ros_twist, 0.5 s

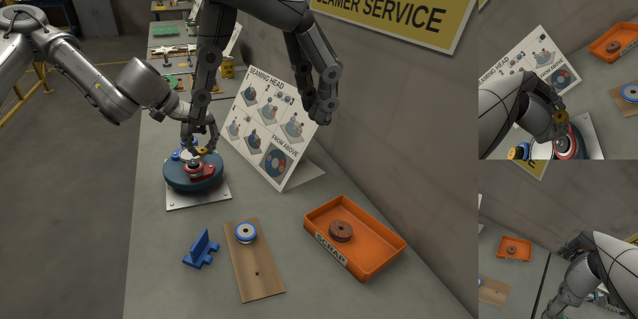R 601 116 1332, 0 0 -100, 100 0 0, 104, tips 9 -10 133, 25 112 135, 7 113 135, -11 113 131. L 507 457 1050, 0 0 -100, -92 -39 0, 21, tips 15 -31 134, 25 -68 136, 7 -69 135, -11 -47 60. Camera 566 -138 1457, 5 80 -60, 100 -8 -2

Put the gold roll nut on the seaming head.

right_twist: {linear: {x: 0.001, y: 0.000, z: 0.000}, angular: {x: 0.00, y: 0.00, z: 0.00}}
right_gripper: {position: 0.104}
right_thumb: {thumb_x: 0.000, thumb_y: 0.000, thumb_z: 0.000}
right_index: {index_x: 0.000, index_y: 0.000, index_z: 0.000}
right_middle: {middle_x: 0.000, middle_y: 0.000, middle_z: 0.000}
right_ring: {ring_x: 0.000, ring_y: 0.000, ring_z: 0.000}
left_twist: {linear: {x: -0.063, y: 0.063, z: -0.056}, angular: {x: 0.00, y: 0.00, z: 0.00}}
left_gripper: {position: 0.007}
left_thumb: {thumb_x: 0.000, thumb_y: -0.002, thumb_z: -0.002}
left_index: {index_x: 0.000, index_y: 0.000, index_z: 0.000}
left_middle: {middle_x: 0.000, middle_y: 0.000, middle_z: 0.000}
left_ring: {ring_x: 0.000, ring_y: 0.000, ring_z: 0.000}
